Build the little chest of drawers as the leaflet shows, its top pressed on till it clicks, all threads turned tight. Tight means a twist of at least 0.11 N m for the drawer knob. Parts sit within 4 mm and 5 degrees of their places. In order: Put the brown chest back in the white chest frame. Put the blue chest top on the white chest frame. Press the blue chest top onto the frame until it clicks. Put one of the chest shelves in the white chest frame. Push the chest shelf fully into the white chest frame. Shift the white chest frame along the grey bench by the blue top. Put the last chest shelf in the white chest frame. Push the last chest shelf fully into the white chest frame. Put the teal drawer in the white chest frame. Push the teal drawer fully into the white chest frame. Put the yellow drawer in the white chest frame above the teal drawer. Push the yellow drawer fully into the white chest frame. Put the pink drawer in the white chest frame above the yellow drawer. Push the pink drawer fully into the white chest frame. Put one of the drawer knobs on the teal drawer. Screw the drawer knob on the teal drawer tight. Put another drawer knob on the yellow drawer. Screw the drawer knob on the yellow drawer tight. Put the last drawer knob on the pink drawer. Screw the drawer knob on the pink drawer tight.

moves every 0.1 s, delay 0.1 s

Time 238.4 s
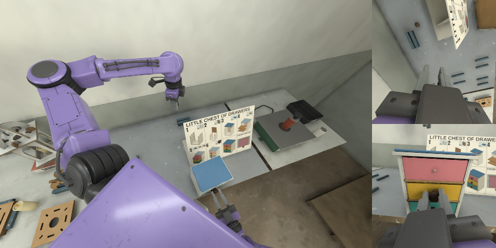C555 R536670273462500592590477537024e616611211 L487614358500600500480500402024e409554327

R500500500518500455507
R500500500526500436500
R500500500528500431500e499498512
R500500500529500430500
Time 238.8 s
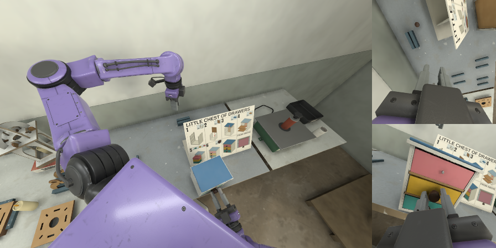C555 R536670273462500592574440531031e616611213 L487614358500600500480500402024e409554327

R500500500529500430500
R500500500529500429500e499497513
R500500500529500429500
R500499500529500429500
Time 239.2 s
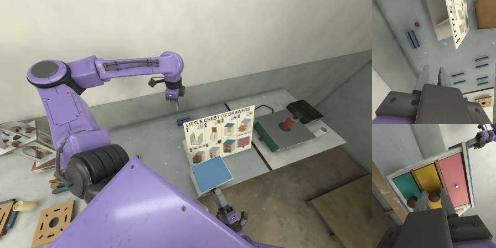C555 R536671273462500592505400502031e615610216 L487614358500600500480500402024e409554327

R500500500529500430500e498497515
R500500500529500430500
R500500500529500429500e496497519
R500500500529500429500
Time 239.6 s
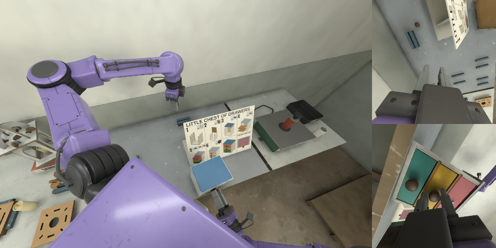C555 R536671273462500592433431472031e615609221 L487614358500600500479500402024e409554327

R500499500529500429500
R500500500529500430500e495496519
R500500500529500430500
R500500500529500429500
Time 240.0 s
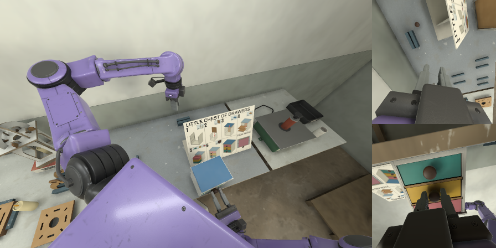C555 R536670273462500592408512462031e614608227 L487614358500600500480500402024e409554327

R500500500528500429500e492496521
R500500501529500429500
R500500500528500430500e489496524
R500500500529500430500
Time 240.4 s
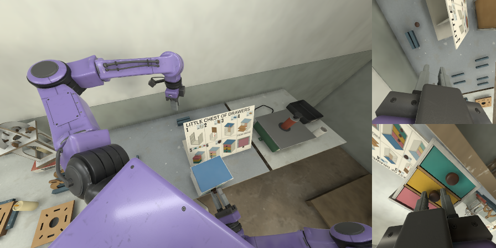C555 R536670273462500592449584479031e611607234 L487614358500600500480500402024e409554327

R500499500527500433500
R500500500520500452500
R500500500511500473500
hold
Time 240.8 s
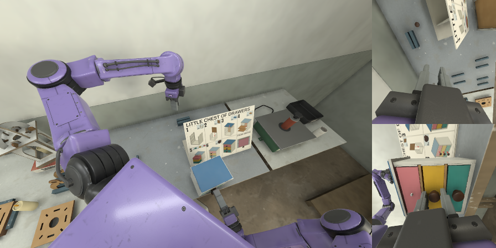C555 R537670273462500592521597509031e608605240 L487614358500600500480500402024e409554327

hold
hold
hold
R500500500490500523485e502501496
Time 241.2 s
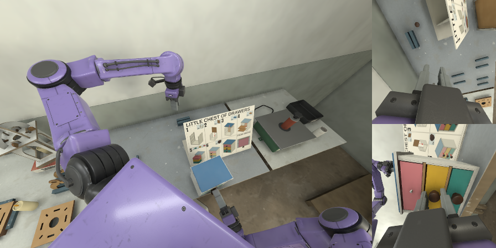C555 R536670273462500592529595512031e607605241 L487614358500600500479500402024e409554327

R500500500481500545500
R500500500474500564500
R500500500472500569500e510504479
R500500500471500570500
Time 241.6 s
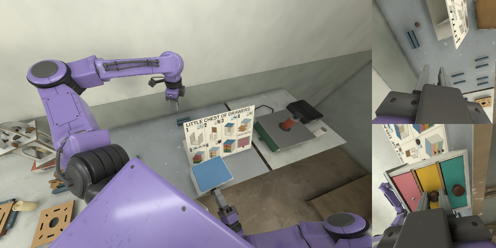C555 R536670273462500592481598492024e609606238 L487614358500600500480500402024e409554327

R500500500471500571500
R500500500471501571500e508504479
R500500500471501571500
R500499500471500570500
